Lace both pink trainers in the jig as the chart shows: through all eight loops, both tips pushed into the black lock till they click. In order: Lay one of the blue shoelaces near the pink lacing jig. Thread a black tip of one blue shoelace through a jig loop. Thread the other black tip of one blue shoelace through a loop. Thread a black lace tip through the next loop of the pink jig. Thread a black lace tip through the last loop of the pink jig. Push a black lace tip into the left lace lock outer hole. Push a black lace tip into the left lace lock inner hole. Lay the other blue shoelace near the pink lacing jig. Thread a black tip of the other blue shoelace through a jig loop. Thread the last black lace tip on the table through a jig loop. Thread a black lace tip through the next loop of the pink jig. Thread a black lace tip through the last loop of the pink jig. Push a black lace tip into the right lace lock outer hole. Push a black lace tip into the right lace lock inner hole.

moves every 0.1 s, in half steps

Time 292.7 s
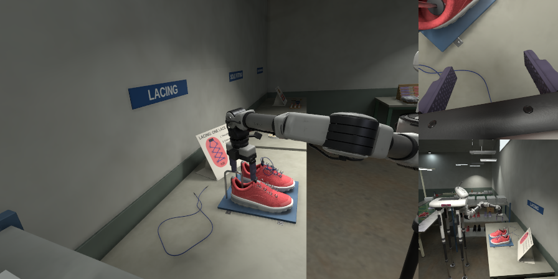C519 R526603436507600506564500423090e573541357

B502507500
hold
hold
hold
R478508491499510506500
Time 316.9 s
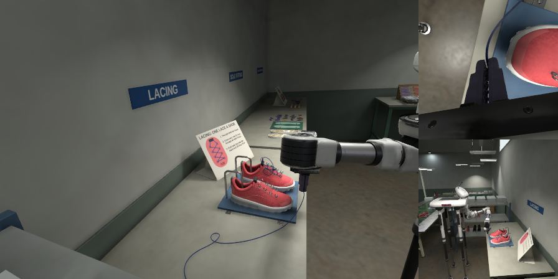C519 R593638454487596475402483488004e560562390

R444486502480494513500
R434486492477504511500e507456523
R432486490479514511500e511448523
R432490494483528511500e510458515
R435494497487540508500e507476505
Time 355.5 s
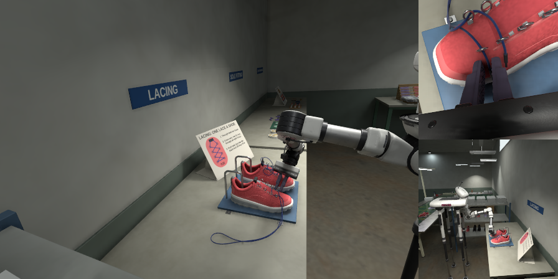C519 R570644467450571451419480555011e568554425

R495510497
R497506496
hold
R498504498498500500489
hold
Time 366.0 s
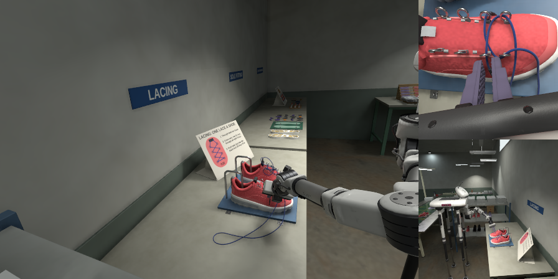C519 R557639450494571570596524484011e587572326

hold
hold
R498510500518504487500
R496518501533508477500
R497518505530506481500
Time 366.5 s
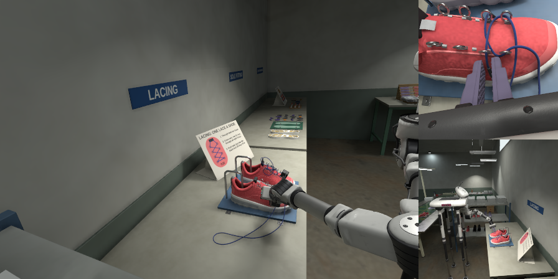C519 R556641450502560580597517484011e591583323

R499510508513504492489
R501506508
R501502504500500500500
hold
hold
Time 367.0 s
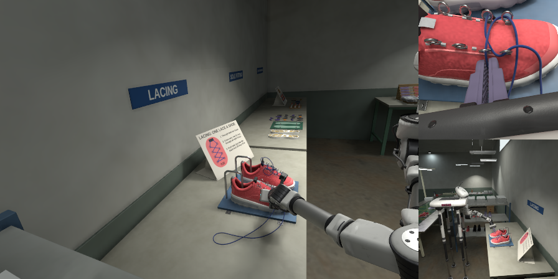C519 R556642451504558582597516484004e593590323

hold
hold
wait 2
R500496500
R499490494496504503500
R498480488487514508500
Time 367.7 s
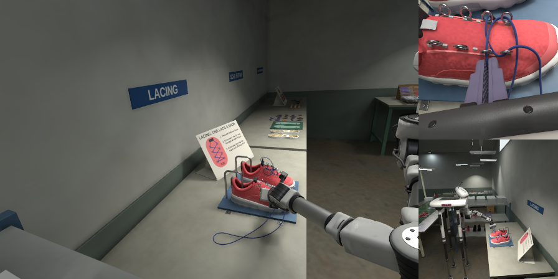C519 R556641450505559580597517481004e593589323

R498470484478528513500
R496464484463544522500
R494458487451558527500
R497454490448566532500e431394579
R497454492450570532500
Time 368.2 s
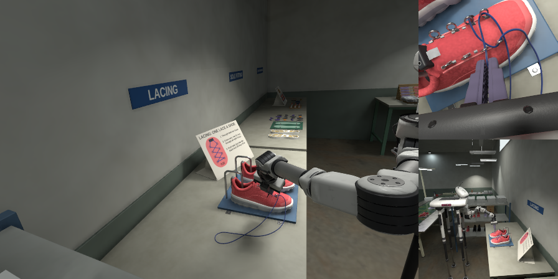C519 R556630447518586547572521433004e580568334

R498460502460576528500
R502464512469582525500
R504470516479582519500
R505472518482580517500
R505474518482582517500
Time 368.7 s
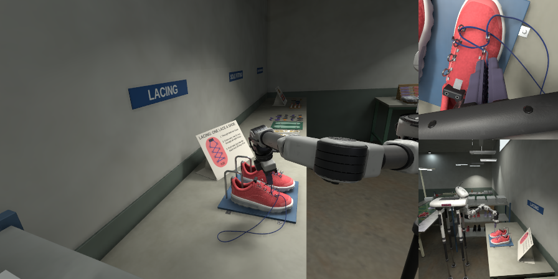C519 R556622450520598510504509401004e569554355

R505478519482586517500
R505490519482588513500
R501502518481588511500
R498512514483584509500
R496514515485582506500
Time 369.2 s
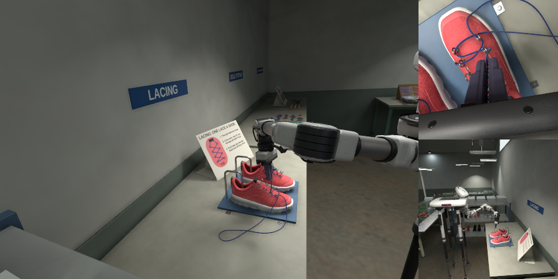C519 R557621454506598484432492427004e564550374

R496516515483582507500
R498518514481584509500
R498516512477586511500
R498512510476584516500e500490544
R498510510474582518500
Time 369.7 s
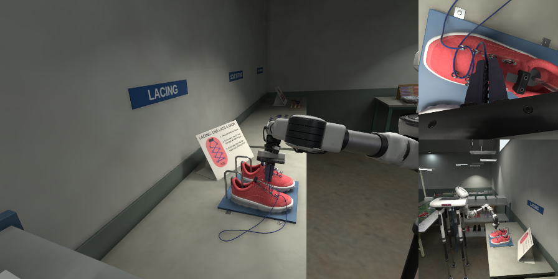C519 R556625458477593470403475497004e563548387

R498512510474576516500
R497514508480558513500
R499518508487538508500
R501516506495520505500
R501512504
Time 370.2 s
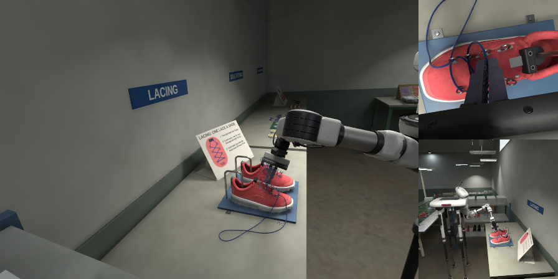C519 R556629460457586471413469537004e563546394

R501506504
hold
hold
hold
R503502504
R503506508502500498500
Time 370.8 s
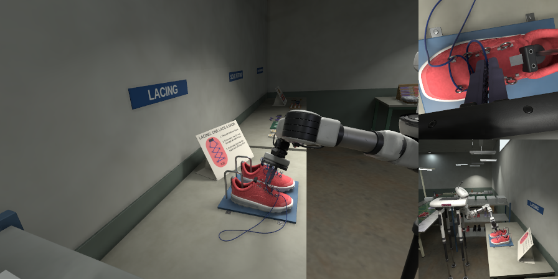C519 R556630460457586472413469537004e563547394

R504510514
R502510516
R504510516
R502508512
R501506508
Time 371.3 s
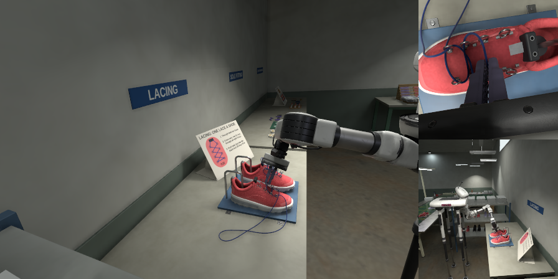C519 R557632464458586472412469537004e563549398

R500502502
hold
hold
R500500500500500500510
R500500500500500500508
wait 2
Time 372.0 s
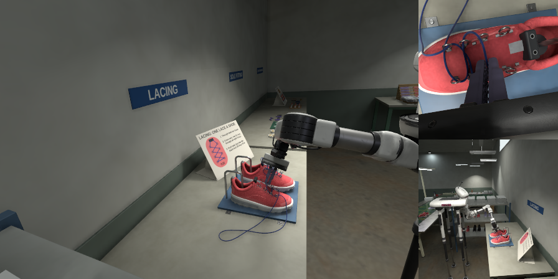C519 R557632464458586472412469537004e563549398

hold
hold
R500498500
R502492502
R507486503
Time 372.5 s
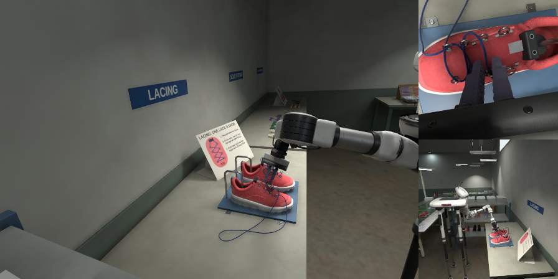C519 R557632464458586472412469537012e563549398

R509484505
R507486503
R502492502
hold
hold
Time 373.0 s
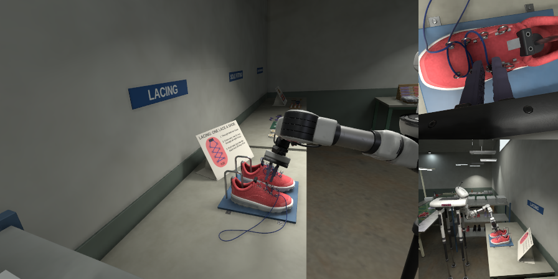C519 R558629465458586472412469537012e563547398

R504504512506498501505
R505508523512496502500
R507512531517494504500
R505514532517494504500
R499518520512496502500
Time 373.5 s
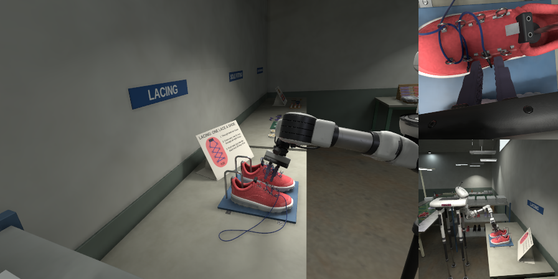C519 R559631471457588479412464530017e563549400

R493520507
R492520497
R493514495
R495508497
hold
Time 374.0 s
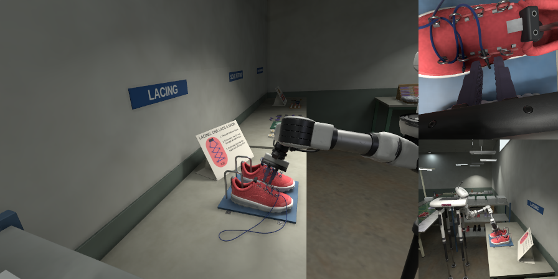C519 R558635471457588481412463528017e562552399

hold
R502500500500500500483
hold
R500500500
hold
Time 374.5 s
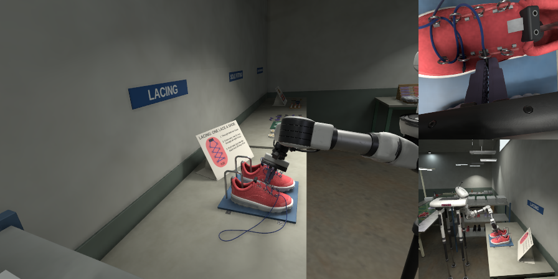C519 R558635471457588481412463528004e562552399

hold
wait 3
R503504508498502500500
R506512515494506501500
R509524519478512501500
R509532517464518503500
